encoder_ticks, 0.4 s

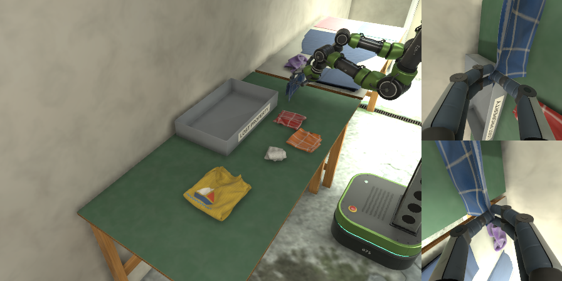R joints -14 5 96 2 -85 15, 628 -105 156, 82 6 -57, 57 -9 82, 0, tips 0 -6 147, 12 6 148, -12 5 147. L joints -14 6 96 2 -86 14, 629 103 156, 82 -6 -57, -57 -8 -81, 0, tips 0 7 145, 12 -5 146, -12 -4 146. Torso joints 738. Base. Camera 31 1598 1004, 48 -61 -62, -80 -59 -4
1893,2107,3146,2071,1076,2216,0,0,-6,147,12,6,148,-12,5,147,1892,2111,3141,2069,1074,2213,0,0,7,145,12,-5,146,-12,-4,146,738,0,0,2048

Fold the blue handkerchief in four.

1894,2106,3145,2071,1077,2215,0,0,13,137,12,-9,141,-12,-7,141,1892,2111,3142,2069,1073,2213,0,0,-8,138,12,7,141,-12,6,141,738,0,0,2048
